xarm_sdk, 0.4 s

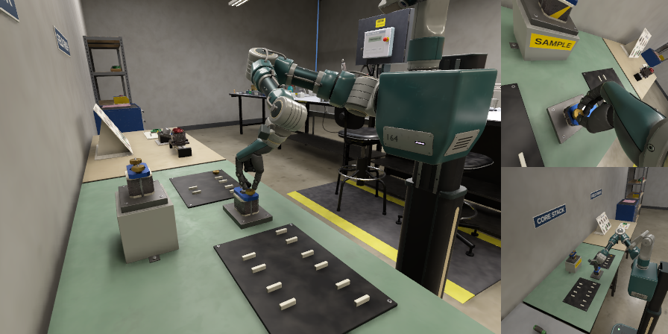R 450 -192 103, -1 0 -100, 57 -82 -1, 8, tips 15 36 124, 24 61 127, 6 57 125, -10 40 66, -21 39 59. Base. Camera 780 460 390, -43 -85 -31, -89 46 -3
arm.set_servo_cartesian([450.2, -192.0, 103.5, -179.5, 0.6, 35.0])
arm.set_gripper_position(71)
arm.move_thumb(15.2, 35.8, 124.4)
arm.move_index(24.0, 60.6, 126.6)
arm.move_middle(6.4, 57.2, 125.1)
arm.move_ring(-10.0, 40.2, 65.9)
arm.move_little(-21.0, 38.9, 59.3)
base.move(0.0, 0.0, 0.0)

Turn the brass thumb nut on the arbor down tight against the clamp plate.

arm.set_servo_cartesian([448.1, -193.9, 103.5, -179.4, 0.0, 87.3])
arm.set_gripper_position(59)
arm.move_index(24.1, 58.3, 126.0)
arm.move_middle(6.4, 57.9, 125.8)
arm.move_ring(-10.0, 40.2, 66.2)
arm.move_little(-20.7, 38.9, 59.3)
base.move(0.0, 0.1, 0.0)
